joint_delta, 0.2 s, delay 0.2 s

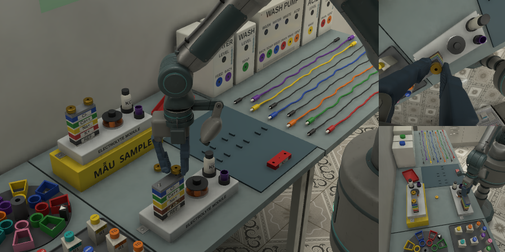R joints -23 32 108 0 41 -89, 510 205 153, -1 0 -100, -93 -38 1, 25. Torso joints 264. Base. Camera 47 1115 943, 36 -75 -55, -91 -42 -2

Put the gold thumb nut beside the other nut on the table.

R541493480500528531495 B500500500
